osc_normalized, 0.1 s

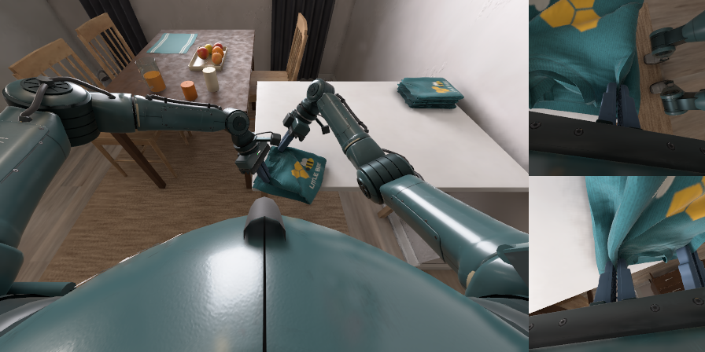R 564 -61 818, -18 48 -86, -98 0 20, 4. L 439 -6 805, -19 -39 -90, -91 42 1, 4. Base. Head 0 54. Camera 102 0 1284, 58 0 -81, 0 -100 0

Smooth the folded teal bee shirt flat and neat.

[0.000, 0.000, 0.000, 0.000, 0.000, 0.000, 0.92, -0.003, 0.003, 0.016, 0.000, 0.000, 0.000, 0.93, 0.000, 0.000, 0.000, 0.000, 0.000]
